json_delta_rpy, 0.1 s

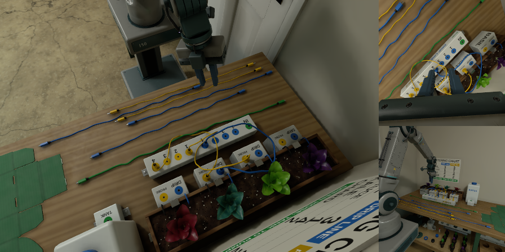R 596 16 246, 30 15 -94, 60 74 31, 26. Camera 891 -186 714, -37 18 -91, 43 90 0

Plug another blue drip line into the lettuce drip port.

{"arm": {"position": {"x": -6.6, "y": 17.8, "z": -9.2}, "rotation": {"roll": 3.2, "pitch": 3.4, "yaw": -3.0}}}
